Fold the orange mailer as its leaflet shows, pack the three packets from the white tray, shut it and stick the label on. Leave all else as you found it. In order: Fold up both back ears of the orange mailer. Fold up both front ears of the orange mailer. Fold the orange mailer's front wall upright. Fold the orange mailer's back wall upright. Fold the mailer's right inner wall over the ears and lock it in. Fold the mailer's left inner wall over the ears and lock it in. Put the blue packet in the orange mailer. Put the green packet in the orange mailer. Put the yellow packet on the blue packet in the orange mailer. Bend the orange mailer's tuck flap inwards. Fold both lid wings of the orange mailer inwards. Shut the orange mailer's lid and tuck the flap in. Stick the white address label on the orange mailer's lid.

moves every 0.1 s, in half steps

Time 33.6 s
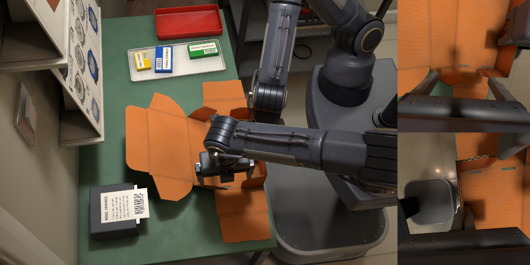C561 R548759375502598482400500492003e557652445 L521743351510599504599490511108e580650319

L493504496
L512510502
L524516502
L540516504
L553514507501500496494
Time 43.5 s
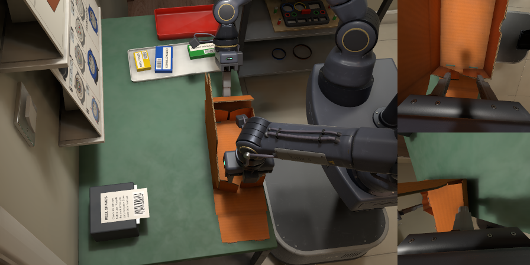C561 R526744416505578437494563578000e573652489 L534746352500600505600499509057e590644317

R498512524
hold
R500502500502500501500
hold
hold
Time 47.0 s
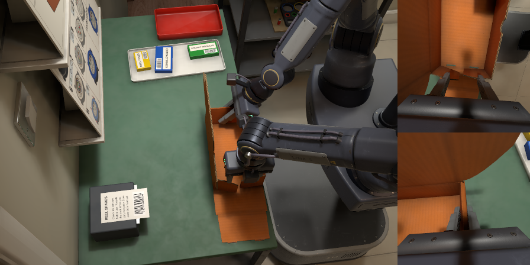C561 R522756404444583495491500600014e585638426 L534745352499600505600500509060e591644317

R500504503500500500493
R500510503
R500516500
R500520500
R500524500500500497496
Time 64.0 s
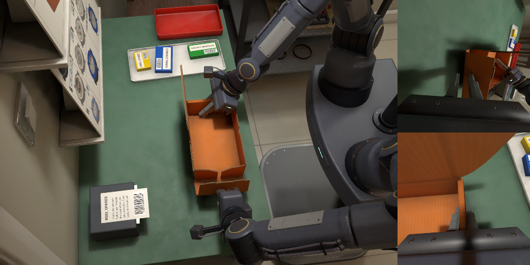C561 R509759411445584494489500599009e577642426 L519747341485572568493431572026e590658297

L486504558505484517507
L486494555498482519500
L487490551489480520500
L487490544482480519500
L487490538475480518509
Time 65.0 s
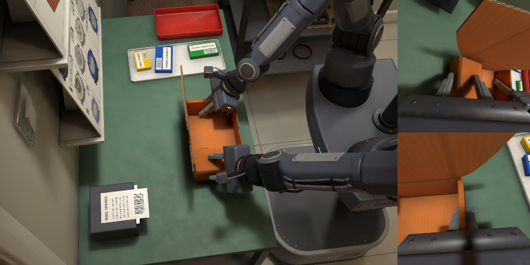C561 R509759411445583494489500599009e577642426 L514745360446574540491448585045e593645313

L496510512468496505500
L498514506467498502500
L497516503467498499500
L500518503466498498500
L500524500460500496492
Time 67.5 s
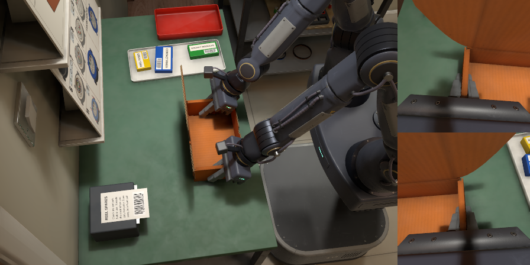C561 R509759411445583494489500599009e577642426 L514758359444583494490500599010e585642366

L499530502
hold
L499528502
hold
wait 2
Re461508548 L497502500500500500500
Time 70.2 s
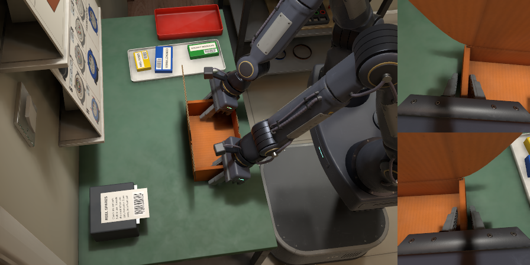C561 R509759411446584492487501599026e575642430 L514759359447585495490499599026e584642365

R497498503498506506503 L496494502501500508503
R497484500482506503500 L496480505518498510500
R499472494462502502500 L498470509538498510500
R499460494455502502500e472500661 L501462506544500510500
R500454497459500500500e492502633 L502460504539500509500
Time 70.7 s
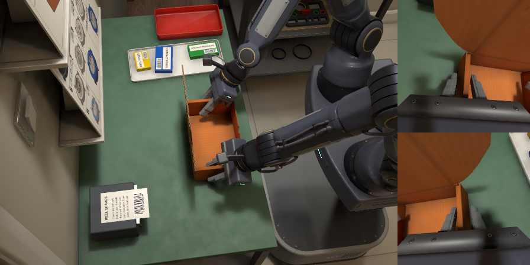C561 R508754410446580474490524596029e573641450 L513753360443581514490476596029e587640342

R506460499464500496500e501508609 L504460501536502506500
R505460504467498496505 L506460499534502502500
R510446516475490487500 L513440490533506494500
R516428531485478477513 L521416481528510484488e580502418
R519436552502464476500e560472512 L528406456518512481500e587490450
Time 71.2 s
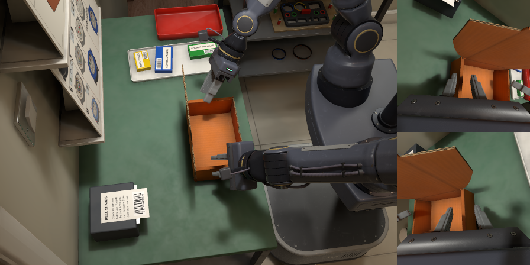C561 R511740414459578453485546588047e581639470 L517738358449577538491451587029e599641314

R517466568521454478513e529486503 L529416439504512480481
R513488583532450483500 L522428438493522486500
R508492584535450485508 L516438446485534496485
R503494582534448489500 L508450462482546506500
R489498576532446493500 L501460477480552515500
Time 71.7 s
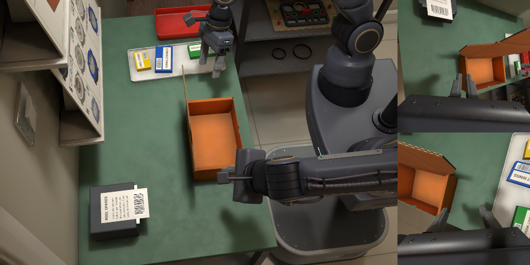C561 R513736432486592463456528585068e584638471 L520722345461583541508459591009e612638313

R467504569528442497500 L495468488479556519500
R448508561522440502500 L495472491478556521500
R437510555519440505500 L495474493479554522500
R434510555518440507500 L496472492479554522503
R434510552519440508500 L496472492479554522503
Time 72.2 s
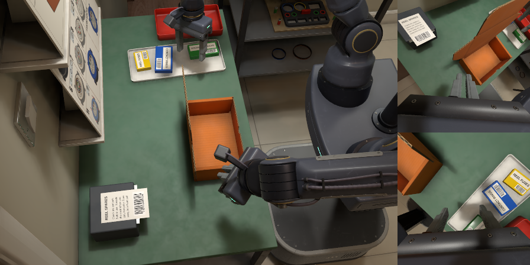C561 R499738449501598480415511552068e570645470 L518714342467584544561483578009e612639311

R433510554518440510500 L494472492479554522503
R431510552518440510500 L495474491479554522503
R433512554518442507500 L495472491479556522488
R442528546516450505500 L495472491479554522500
R453544539513458506500 L494472492479554522500
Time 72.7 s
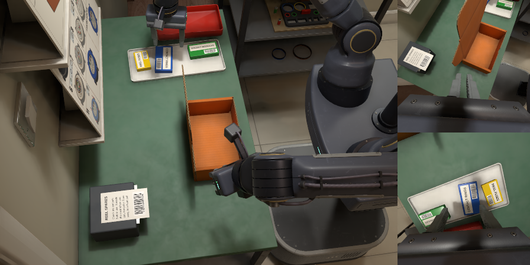C561 R483743463501600496400502506068e557657469 L516707339472586543591510540012e610641309

R472536521506476505500 L495474491479554522500
R491516508503490503500 L496474492481552520500
L498482493487534515500
L501492498495514506500
hold
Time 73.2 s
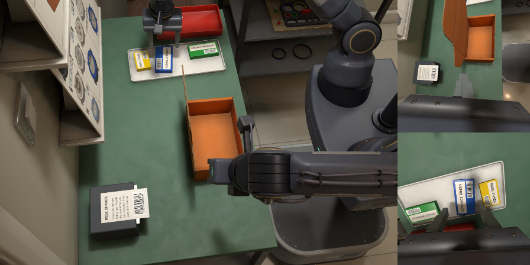C561 R480747465500600499400500498068e554660470 L516703338474587542597524510000e609642308

R500498500 L502500501
hold
hold
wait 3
R504498501 L504500498
R506498502
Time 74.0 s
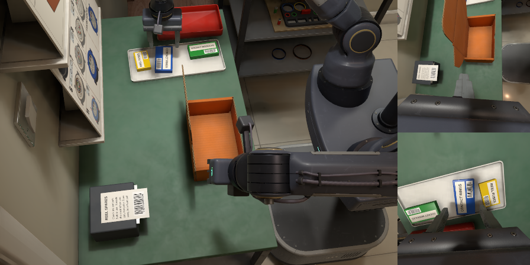C561 R480747465500600499400500498068e554660470 L516703338474587542597524510000e609642308

hold
hold
hold
R497526503502502501500
R495552503
R496562505
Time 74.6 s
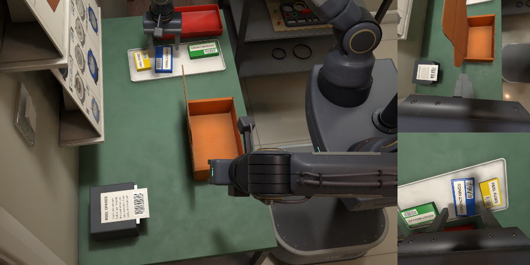C561 R480752465500600499400500499068e552662470 L516703338474587542597524510000e609642308

R499546502
R502532501
R503520500
L503498500
hold
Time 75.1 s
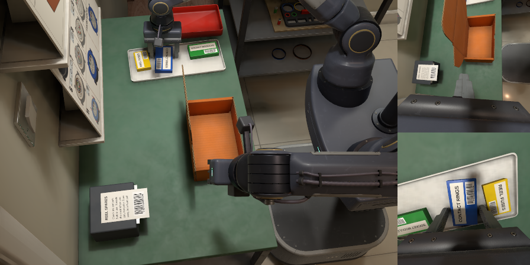C561 R480760465500600499400500499068e550665470 L516703338474587542597524510000e609642308

hold
R502498501502502501479
hold
R502498501500500500500
hold
hold
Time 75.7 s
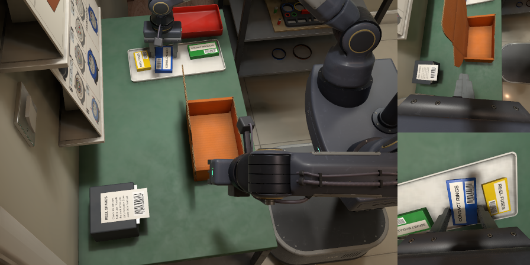C561 R480760466500600500400500499058e550665470 L516703338474587542597524510000e609642308

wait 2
R501498498500500500492
R501488498
R503470500
R502442501
R502416501
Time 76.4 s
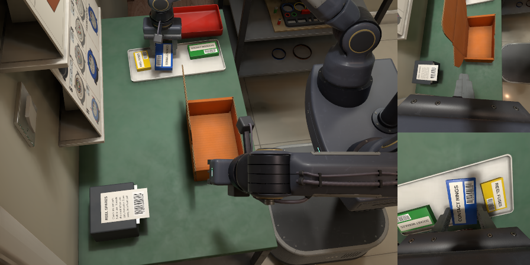C561 R480754466500600500400500499054e551663470 L516703338474587542597524510000e609642308

R501422498
R501458498
hold
R502500501
hold
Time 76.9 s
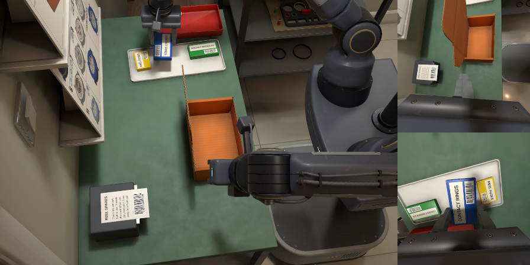C561 R479744465500600500400500499054e554660469 L516703338474587542597524510000e609642308

R520492488500514500500
R549484462500540500500
R572478443500560500500
R582476438500564500500
R581478439500564500500
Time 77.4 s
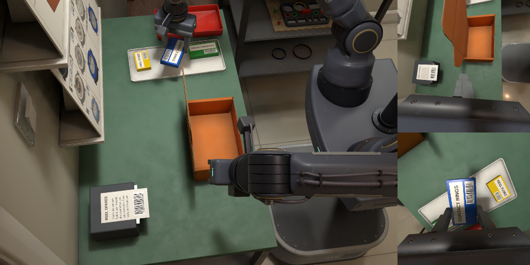C561 R492741455499600500406499534054e563650466 L516703338474587542597524510000e609642308

R581476439500566500500
R583476436501568498500
R583476436500566497500e555462470
R574482426498564499500
R557486412500558500500
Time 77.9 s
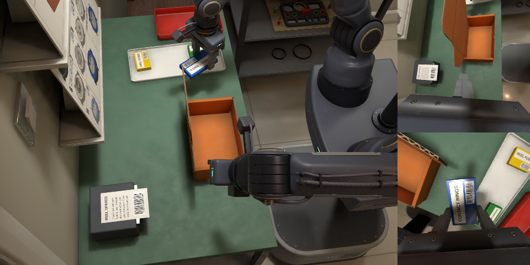C561 R511736438499600500440500580054e577639458 L516703338474587542597524510000e609642308

R538492397500550500500
R524498385500544500500
R516502386498538499500
R514502385498536499500
R512514394500534500500
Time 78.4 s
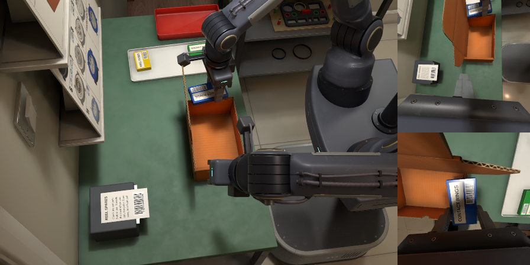C561 R517735410500600501475500597054e577639444 L516703338474587542597524510000e609642308

R509540410499528502500
R506570435499520502500
R504594473
R504594495
R502570504
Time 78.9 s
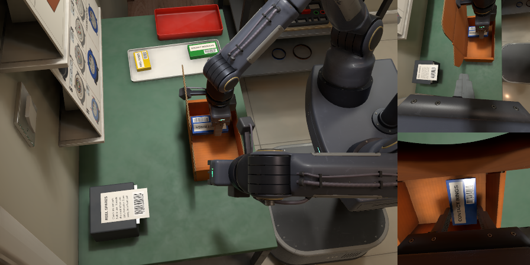C561 R518753396500600501489499599054e569646430 L516703338474587542597524510000e609642308

R500542503
R502522501
R502512501500502500510
R502504501500502500509
hold
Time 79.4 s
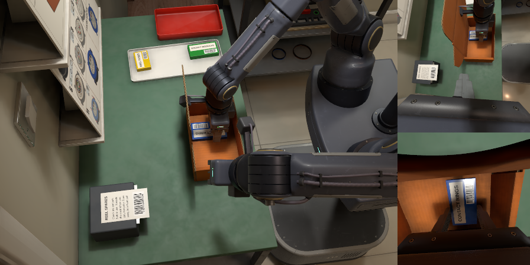C561 R518760396500600501490499600054e566648428 L516703338474587542597524510000e609642308

hold
hold
hold
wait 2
R502458501
R502418501
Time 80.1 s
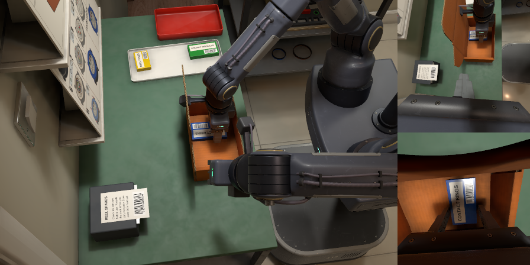C561 R518760396500600501490499600063e567647429 L516703338474587542597524510000e609642308

R502394501
R501404511
R496436546500498500500
R493468587
R491488612500498500500
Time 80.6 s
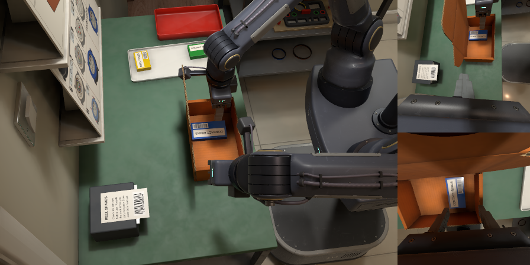C561 R518739401500600500489500599063e576640439 L516703337474587542597524510000e609642308

R489490615500498500500
R491490612
R490490613500498500500
R490494613500496500500
R489498612
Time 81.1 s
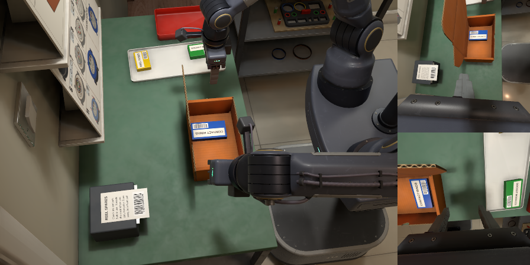C561 R515736430499600500488500599063e579637455 L516703338474587542597524510000e609642308

R489504612501496498500
R489510612
R487514611500496500500
R487518608
R489534592502496501500
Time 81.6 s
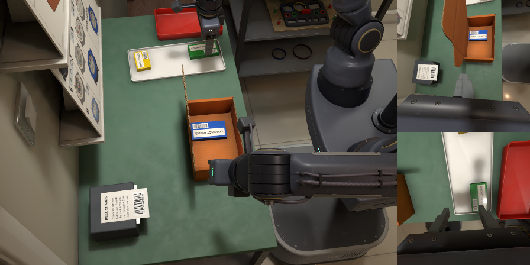C561 R512739459500600500484500599063e579639465 L516703338474587542597524510000e609642308

R492550573
R496538543
hold
hold
hold
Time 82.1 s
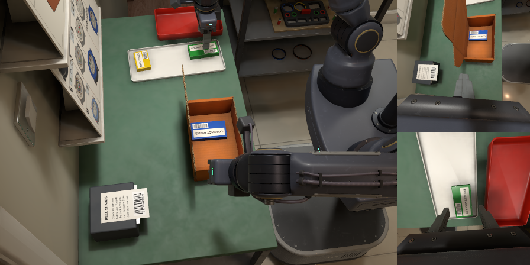C561 R511746471500600501483499598063e575642467 L516703338474587542597524510000e609642308

R504530498500498500500e481508492
R504558498500496500500e466518491
R504562498500496500500e467520493
R504542498e477516497
R506520489
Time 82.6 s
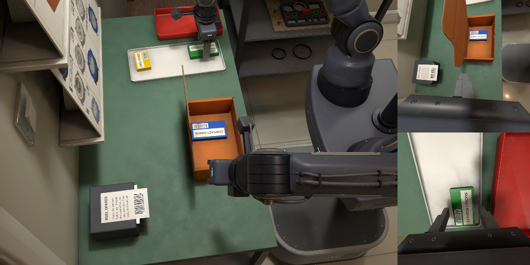C561 R511756471500600501481499598063e569645466 L516703338474587542597524510000e609642308

R506508479
R505508481
R504512493
hold
hold
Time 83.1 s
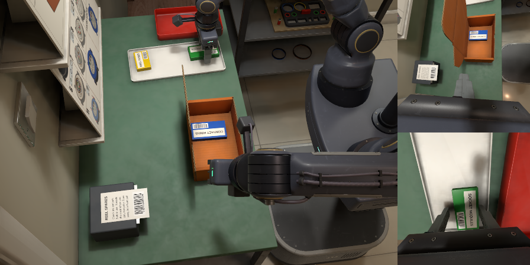C561 R512760468500600501481499598063e568646465 L516703338474587542597524510000e609642308

hold
R502498501500500500477
hold
hold
hold
hold
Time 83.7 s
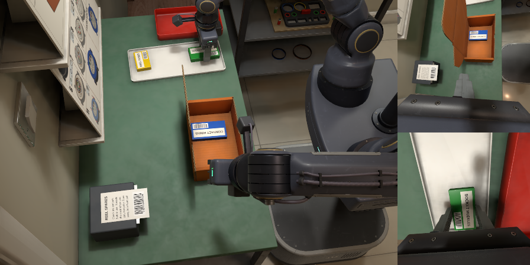C561 R512760468500600501481499598048e568646465 L516703338474587542597524510000e609642308

hold
R500490500
R500470500
R500442500
R503416500
R503422500
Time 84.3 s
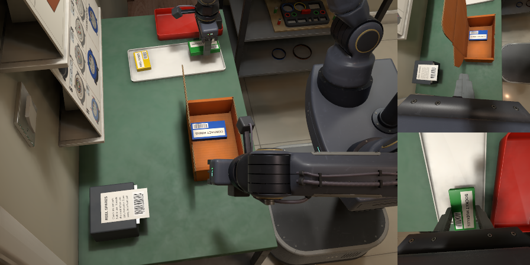C561 R512752468500600501481499598048e574642465 L516703338474587542597524510000e609642308

R503456500
hold
hold
hold
R507484457500502500500
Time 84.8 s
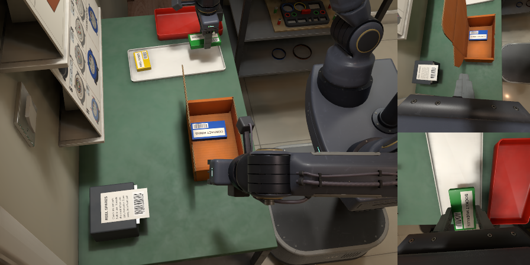C561 R512744468500600501481499598048e576640466 L516703338474587542597524510000e609642308

R514470410500506500500
R517462382500506500500
R516466386500506500500
R514470388500506500500
R512476384499506502500
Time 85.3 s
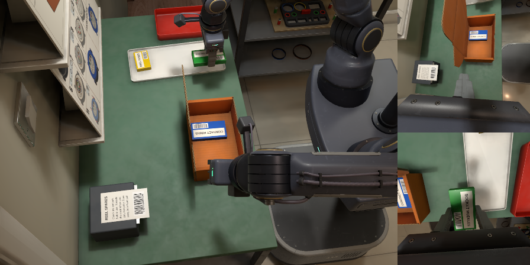C561 R515736442500600501486499599048e580637457 L516703338474587542597524510000e609642308

R509486381
R508494380498502499500
R506500379
R505500383500502500500
R505500380499502502500
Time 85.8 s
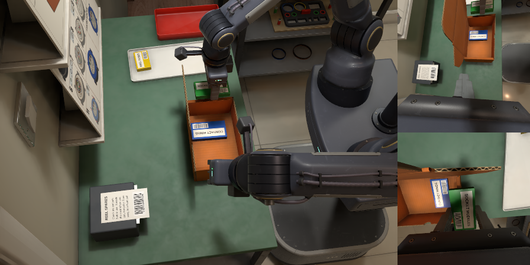C561 R516735411500600501488499599048e576639443 L516703338474587542597524510000e609642308

R507500381
R507502381
R506506386500502500500
R505526396e484534422
R504552416
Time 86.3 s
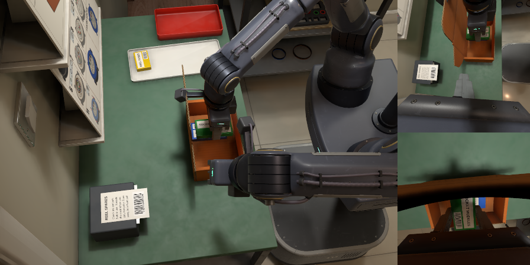C561 R516737381500600501490499599048e572645425 L516703338474587542597524510000e609642308

R502582453
R503600484
R500586503 L502498504
R501558506
R500528503
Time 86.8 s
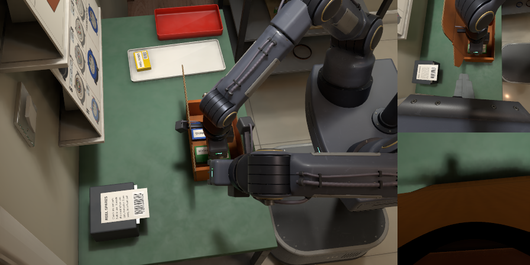C561 R516757375500600501490499599048e566654416 L516703338474587542597524510000e609642308

R503516503499500502510
R500506503499500502509
hold
hold
hold
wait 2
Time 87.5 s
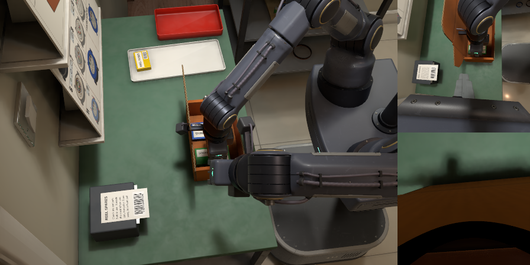C561 R516760375499600500490500599057e565655415 L516703338474587542597524510000e609642308

hold
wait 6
R502458504
R500418503
R502396501
R502404510501498498500
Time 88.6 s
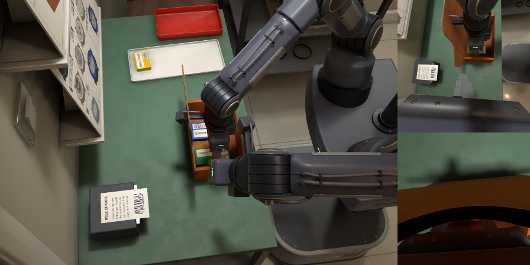C561 R516744375499600500490500599057e569650419 L516703338474587542597524510000e609642308

R500434547501486498500
R498470588500472500500
R496490616500466500500
R498492617500464500500
R496492618500464500500
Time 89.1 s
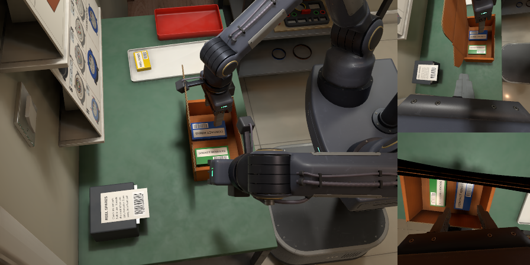C561 R516738396500600500468500595057e573642436 L516703338474587542597524510000e609642308

R496492616500464500500
R496492618501464498500
R497492614501464498500
R493492613500462500500
R484494611500458500500
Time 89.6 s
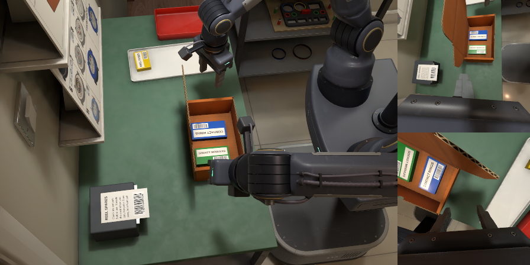C561 R514736428500600500436500577057e577639455 L516703338474587542597524510000e609642308

R460498599500450500500
R435502586500442500500
R415508570500436500500
R408510556502436501500
R401510551502436501500
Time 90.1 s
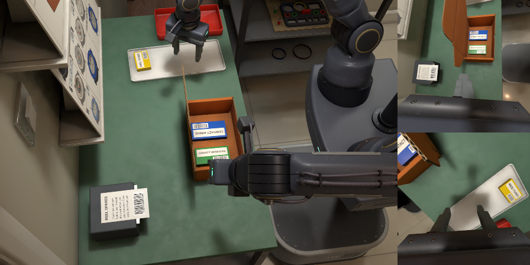C561 R496737447500600500406500535057e567645463 L516703338474587542597524510000e609642308

R403510550500434503500
R401512551499434502500
R404514548499438502500
R407530541500448500500
R420544528502460501500
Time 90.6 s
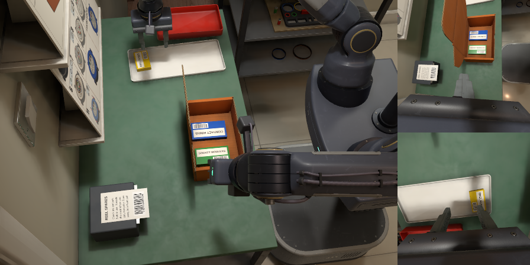C561 R471743460501600499401501484057e549665466 L516703338474587542597524510000e609641308

R452536515500476503500
hold
R500498500500500503500
hold
R497504497500500500504
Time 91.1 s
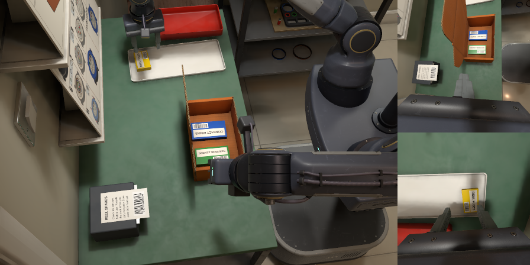C561 R467746461500600500403500477057e544672465 L516703338474587542597524510000e609641308

R483528496500502500500
R471556492
R475560493
R491542498502500501500
R506518502
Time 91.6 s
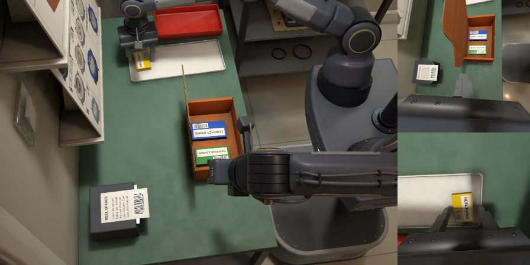C561 R462757460500600500402500478061e539682463 L516703338474587542597524510000e609641308

R513510503
R510506503
R506510502
R502508501
hold
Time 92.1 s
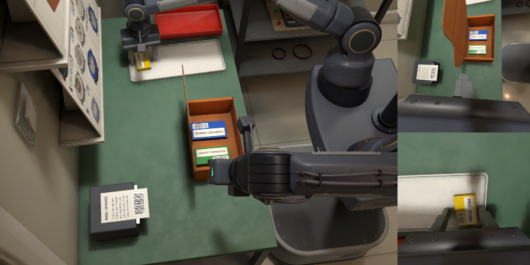C561 R463760460500600500402500478061e540681464 L516703338474587542597524510000e609641308

hold
R503498500500500500477
hold
hold
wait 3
R503494500500500500493
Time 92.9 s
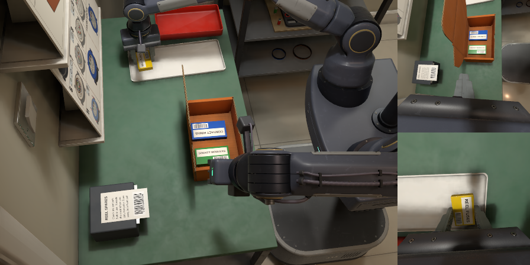C561 R463760460500600500402500478044e539681464 L516703338474587542597524510000e609641308

R503478500500500500504
R504456501
R523428503
R543414504
R537436505
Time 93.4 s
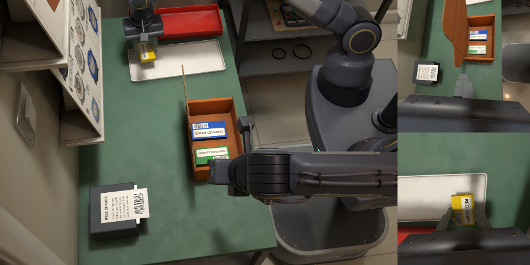C561 R466750460500600500402500478044e545671465 L516703338474587542597524510000e609641308

hold
R503498500
hold
hold
hold
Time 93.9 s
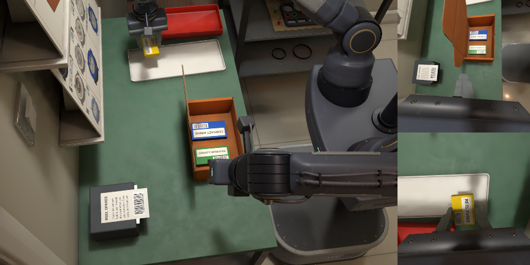C561 R469744460500600500402500478044e546669466 L516703338474587542597524510000e609642308

hold
R535492485500524500500
R568486468500550500500
R585478459500562500500e560420484
R585480459500562500500e558430480
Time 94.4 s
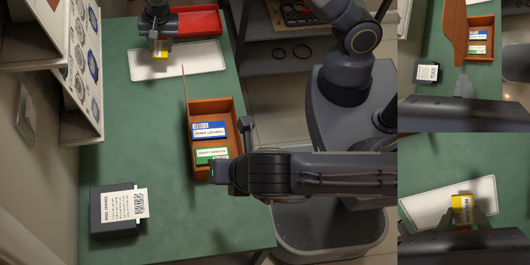C561 R480742455500600500400500505044e554658464 L516703338474587542597524510000e609641308

R585482459500562500500
R588482458500562500500
R585480459498562499500
R585480459498562499500
R583482459500562500500
